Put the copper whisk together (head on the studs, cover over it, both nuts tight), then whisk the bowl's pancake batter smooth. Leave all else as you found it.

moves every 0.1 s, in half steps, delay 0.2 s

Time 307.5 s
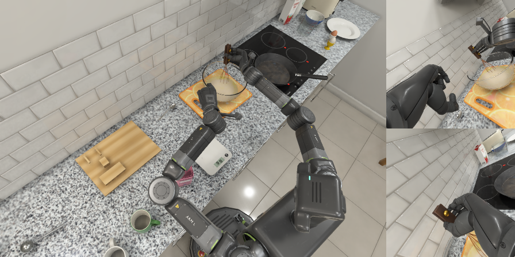C559 R567704496420524555557500582021t515528624i523565625m503564625r487563621l472562609e647710396 L534698412494582557507557418018t517476607i517430608m506456574r490460566l479461559e492697305

hold
hold
hold
hold
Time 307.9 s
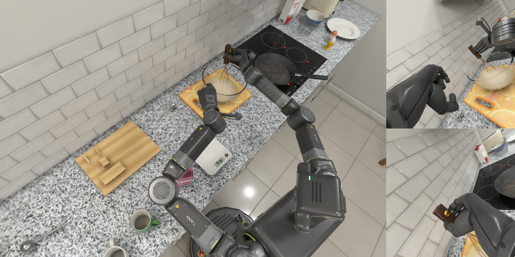C559 R567704496420524555557500582021t515529624i521566625m503565625r487563621l472562609e647710396 L534698412494582557507557418018t517476607i517430608m506456574r490460566l479461559e492697305

hold
hold
hold
hold
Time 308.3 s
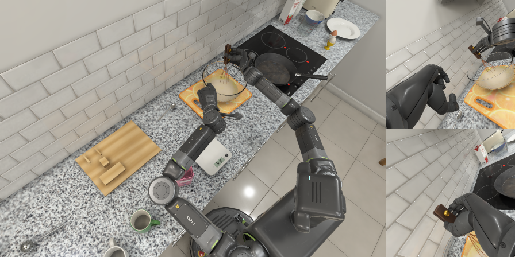C559 R567704496420524555557500582021t515529624i521566625m503565625r487563621l472562609e647710396 L534698412494582557507557418018t517476607i517430608m506456574r490460566l479461559e492697305

hold
Rt501536484i499478492
hold
hold
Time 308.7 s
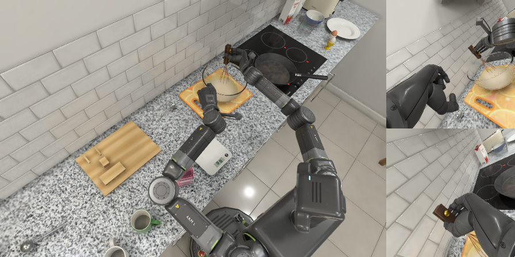C559 R567704496420524555557500582021t515529624i521565625m503565625r487563621l472562609e647710396 L534698412494582557507557418018t517476607i517430608m506456574r490460566l479461559e492697305

hold
hold
hold
hold
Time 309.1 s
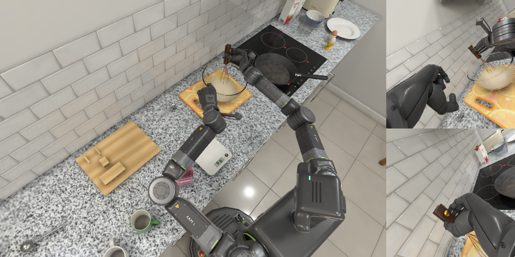C559 R567704496420524555557500582021t515529624i521566625m503565625r487563621l472562609e647710396 L534698412494582557507557418018t517476607i517430608m506456574r490460566l479461559e492697305

hold
R490504457
R476510423
R454510420
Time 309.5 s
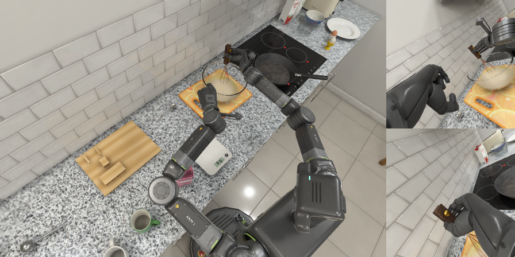C559 R567704496420524555557500582021t515529624i521566625m503565625r487563621l472562609e648711396 L534698412494582557507557418018t517476607i517430608m506456574r490460566l479461559e492697305

R439502454
R431500499e434494502
R440498538e420482502
R470482562
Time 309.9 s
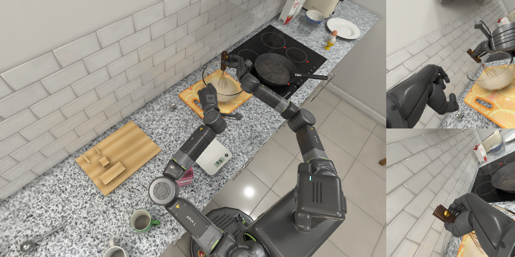C559 R558706484420524555557500582021t514529624i521565625m503565625r487564622l472562609e644713396 L534698412494582557507557418018t517476607i517430608m506456574r490460566l479461559e492697305

R506470567
R549468551
R576484526
R585508485
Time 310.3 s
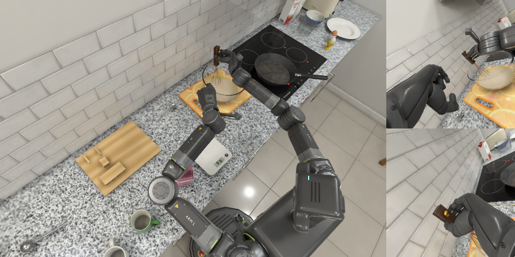C559 R554704496420525555557500582021t514529624i521565625m503565625r487564622l472562609e635708396 L533698412494582557507557418018t517476607i517430608m506456574r490460566l479461559e492697305

R570524451e602528495
R532520426e580524492
R491508422e542512494
R449498444e485510500
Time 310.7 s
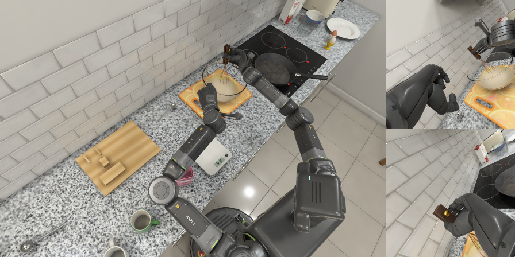C559 R568706493420524556557500582021t514529624i521566625m503565625r487564622l472562609e652712396 L534698412494582557507557418018t517476607i517430608m506456574r490460566l479461559e492697305

R430500482e444504503
R437498526e425494506
R465496558e428486502
R511482571e458476501
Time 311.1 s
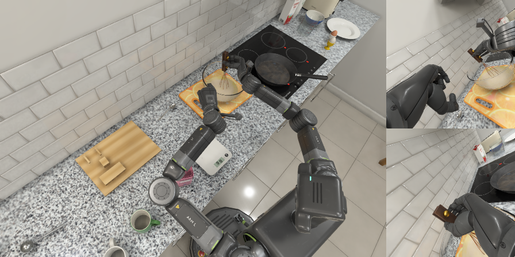C559 R559706485420524555557500582021t514529624i521565625m503565625r487564622l472562609e645713396 L534698412494582557508557418018t517476607i517430608m506456574r490460566l479461559e492697305

R552466561
R584468526502500501500
R592484487
R572510445
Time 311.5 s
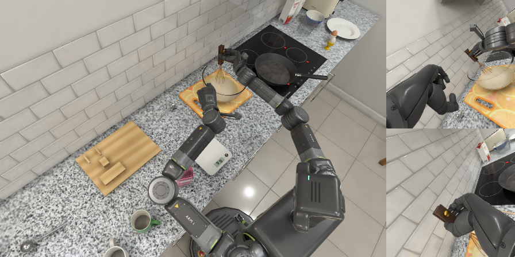C559 R562703497420524555557500582021t514529624i521565625m503565625r487564622l472562609e644709397 L534698412494582557507557418018t517476607i517430608m506456574r490460566l479461559e492697305

R537524422t502536484r501495498e586524485
R488522419
R453510437
R430500476
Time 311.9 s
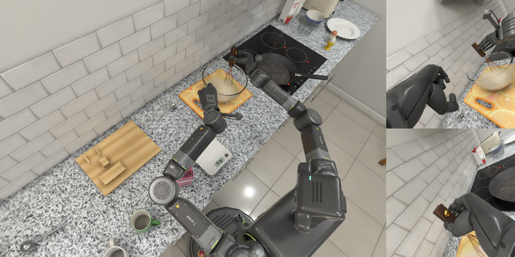C559 R575705488420524555557500582021t515529624i521566625m503565625r487563621l472562609e660713395 L534698412494582557507557418018t517476607i517430608m506456574r490460566l479461559e492697305

R432498516
R463496551
R502494566e458482506
R550480556e503476503
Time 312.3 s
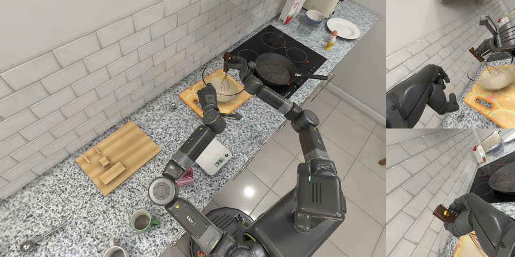C559 R563706485420524555557500582021t515529624i521565625m503565625r488563621l472562609e648714396 L533698412494582557508557418018t517476607i517430608m506456574r490460566l479461559e492697305

R581468530
R591468485
R572486443
R533510416
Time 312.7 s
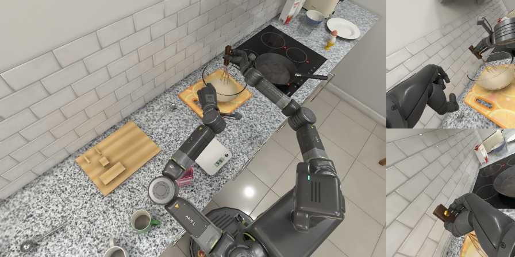C559 R572703495420524555557500582021t515529624i521566625m503565625r488563621l472562609e655710396 L534698412494582557507557418018t517476607i517430608m506456574r490460566l479461559e492697305

R492526412e544518487
R450522434e494512500
R429510467e455504511
R429502511
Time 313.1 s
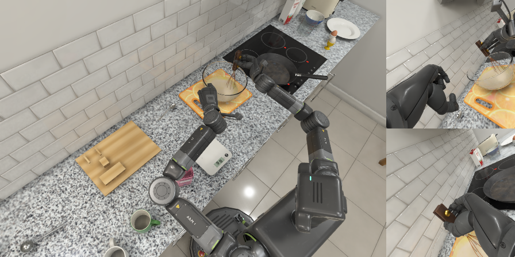C559 R577705480420524555557500582021t515529624i521565625m503565625r488563621l472562609e665713393 L534698412494582557507557418018t517476607i517430608m506456574r490460566l479461559e492697305

R453498544r500496499
R499496563
R539494556
R574480525
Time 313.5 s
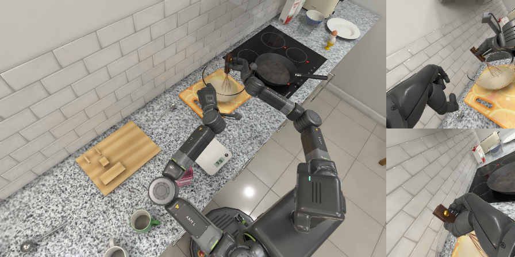C559 R566706484420524555557500582021t515529624i521565625m503565625r487563621l472562609e653713395 L533698412494582557508557418018t517476607i517430608m506456574r490460566l479461559e492697305

R585468485e575484488
R572470443
R539486422
R467510431
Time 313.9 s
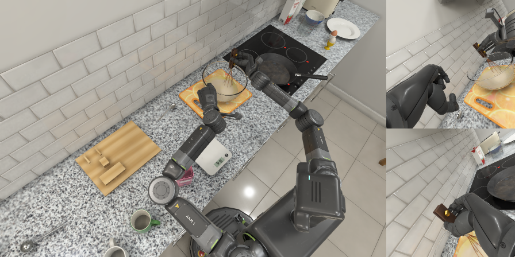C559 R579703487420524555557500582021t515529624i521566625m503565625r487563621l472562609e666711393 L534698412494582557507557418018t517476607i517430608m506456574r490460566l479461559e492697305

R410524459e443518514
R410522480e436512516
R456508492
hold
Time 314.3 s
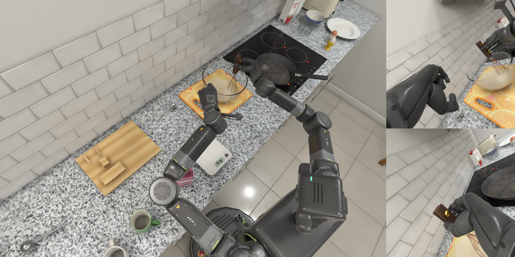C559 R572705477420524555557500582021t514529624i521565625m503565625r487564621l472562609e661714394 L534698412494582557507557418018t517476607i517430608m506456574r490460566l479461559e492697305

hold
hold
hold
hold
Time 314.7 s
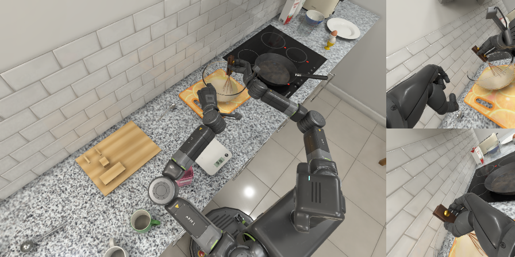C559 R570706476420524555557500582021t514529624i521565625m503565625r487564621l472562609e661714394 L534698412494582557507557418018t517476607i517430608m506456574r490460566l479461559e492697305

hold
hold
hold
hold
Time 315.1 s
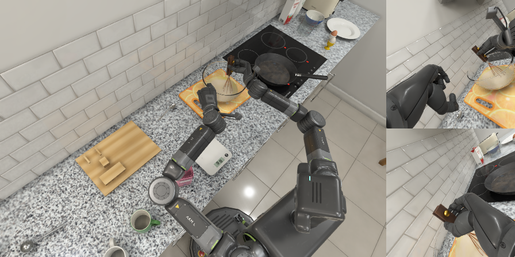C559 R570706476420524555557500582021t514529624i521565625m503565625r487564621l472562609e661714394 L534698412494582557507557418018t517476607i517430608m506456574r490460566l479461559e492697305

hold
hold
hold
hold
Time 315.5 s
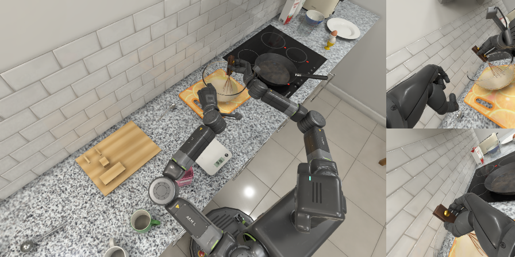C559 R570706476420524555557500582021t514529624i521565625m503565625r487564621l472562609e661714394 L534698412494582557507557418018t517476607i517430608m506456574r490460566l479461559e492697305

hold
hold
hold
Ri499477491m502490496
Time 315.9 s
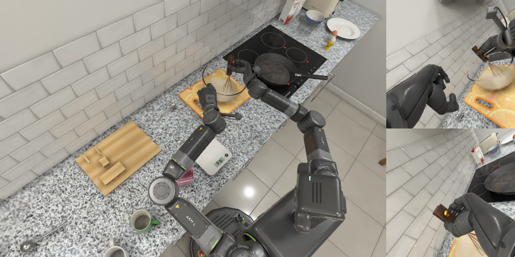C559 R570706476420524555557500582021t514529624i521565625m503565625r487564621l472562609e661714394 L534698412494582557507557418018t517476607i517430608m506456574r490460566l479461559e492697305

hold
hold
hold
hold
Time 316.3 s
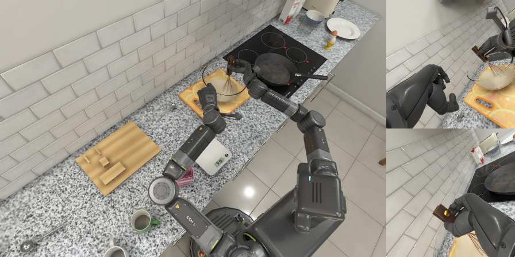C559 R570706476420524555557500582021t514529624i520565625m505565625r487564621l472562609e661714394 L534698412494582557507557418018t517476607i517430608m506456574r490460566l479461559e492697305

hold
hold
hold
hold
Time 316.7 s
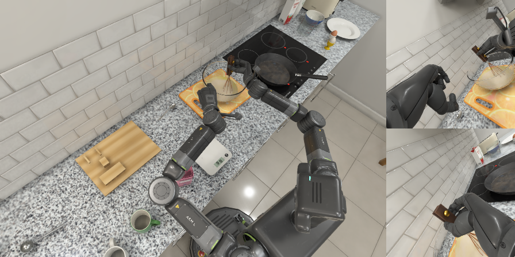C559 R570706476420524555557500582021t514529624i520565625m505565625r487564621l472562609e661714394 L534698412494582557507557418018t517476607i517430608m506456574r490460566l479461559e492697305

hold
hold
hold
R468492429
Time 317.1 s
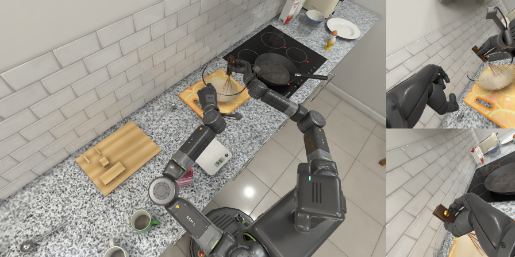C559 R570706476420524555557500582021t514529624i520565625m505565625r487564621l472562609e661714394 L534698412494582557507557418018t517476607i517430608m506456574r490460566l479461559e492697305

R434488378e474508504
R390488415e423504511
R372488514e370494513
R371494583t505536484i500478491e349486507
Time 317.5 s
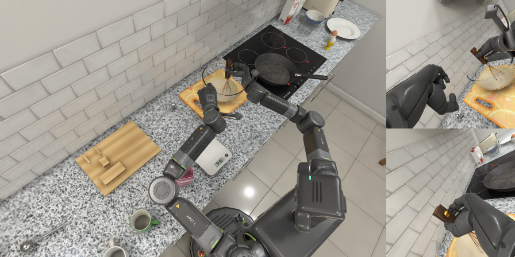C559 R563705463420524555557500582021t513529624i520565625m505565625r487565622l472562609e656715395 L534698412494582557507557418018t517476607i517430608m506456574r490460566l479461559e492697305

R430498608e393482500
R494494620e438478497
R538490625e455480496
R574490603e490492499
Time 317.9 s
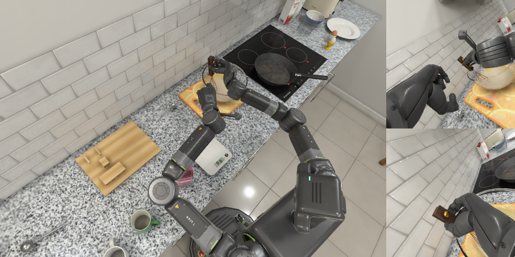C559 R543705478420525555557500582021t513528624i522565625m505565625r487565622l472562609e634711396 L533699412495582557508557418018t517476607i517430608m506456574r490460566l479461559e492697305

R632494561e574510505
R675496516e651522501
R652496456e664526491
R593494404e639520479
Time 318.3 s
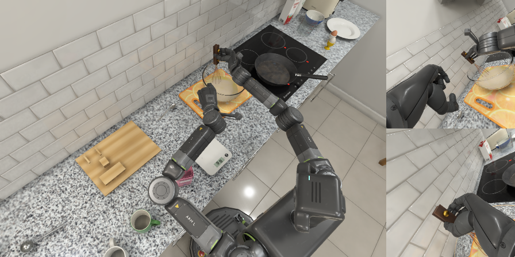C559 R560705496420525555557500582021t515528624i522565625m505565625r487564621l472562609e645712396 L533698412495582557508557418018t517476607i517430608m506456574r490460566l479461559e492697305

R550496373e613512475
R505494365
R422498356
R351496382e402518519
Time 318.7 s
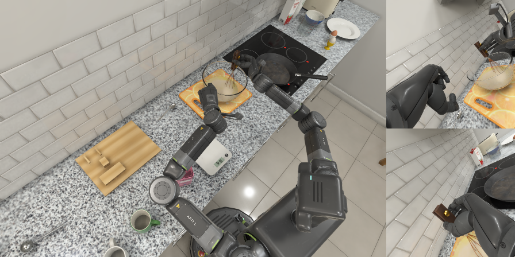C559 R579704479420524556557500582021t516528624i522565625m505564625r487563621l472562609e668715392 L534698412494582557507557418018t517476607i517430608m506456574r490460566l479461559e492697304

R327496462e352506524
R341492546e338488516
R384496594e358480505
R452496611t506536484m499490496r501494498e408476500
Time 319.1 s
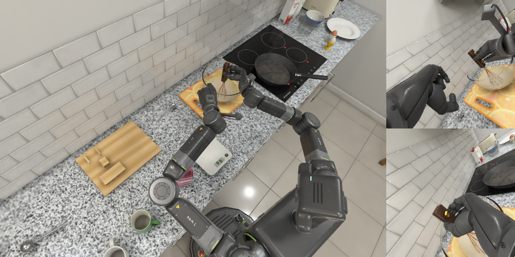C559 R554705464420524555557500582021t514528624i522564625m505565625r487565621l472562609e645717395 L533698412494582557508557418018t517476607i517430608m506456574r490460566l479461559e492697305

R515494620e450472499
R543494623e459468497
R589492591e518482504
R648496549e607504507
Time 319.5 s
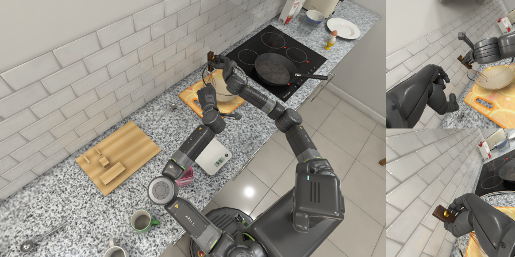C559 R546705487420525555557500582021t515528624i522565625m504565625r488564621l472562609e631711395 L534698412494582557507557418018t517476607i517430608m506456574r490460566l479461559e492697305

R677496497e668520500
R635494438e659522487
R577492390e629518476
R543496369e607512473
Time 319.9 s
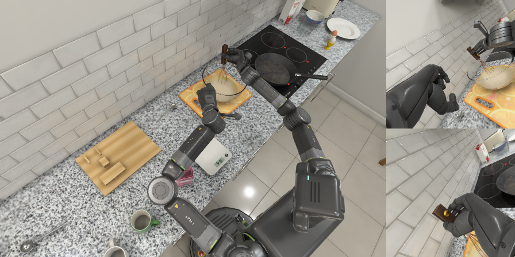C559 R572705494420524555557500582021t517528624i522565625m504564624r488562621l472562609e655713395 L534698412494582557507557418018t517476607i517430608m506456574r490460566l479461559e492697305

R481496360e551510485
R395498356e458518508
R335498404e380518523
R331496491e344506522
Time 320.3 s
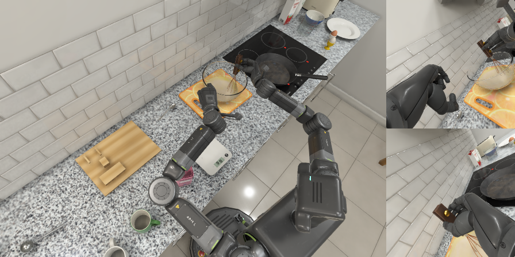C559 R576705470420524556557500582021t516528624i522565625m504564625r488563621l472562609e665716393 L534698412494582557507557418018t517476607i517430608m506456574r490460566l479461559e492697304

R349496566e337488511
R404496600e373478504
R473496613e425474499
R527494622e456472499
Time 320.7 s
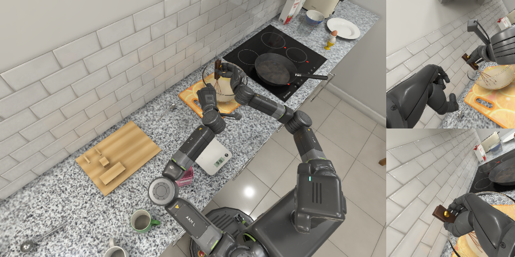C559 R545705471420525555557499582021t514528624i522564625m504565625r488565621l472562609e636715395 L533698412495582557508557418018t517476607i517430608m506456574r490460566l479461559e492697305

R555494618e469470499
R607494580e545490504
R666494538e630508506
R670496478e673522496
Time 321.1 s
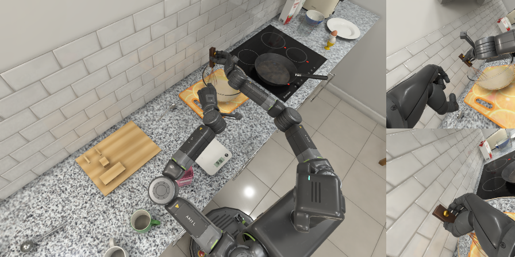C559 R549705493420525555557500582021t516528624i522565625m504564624r488563621l472562609e633710396 L534698412494582557507557418018t517476607i517430608m506456574r490460566l479461559e492697305

R619494422e652520483
R565494380e623514476
R532496365t501537484i498477491m501492498r500498499
R457496358
